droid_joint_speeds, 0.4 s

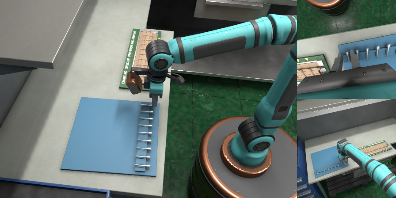R joints -4 -7 111 0 77 9, 575 38 49, 0 0 -100, 9 100 0, 23. Camera 684 813 896, -7 -68 -73, -100 6 5

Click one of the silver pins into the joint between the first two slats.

[-0.01, 0.02, 0.08, 0.00, -0.10, 0.07, 0.79]
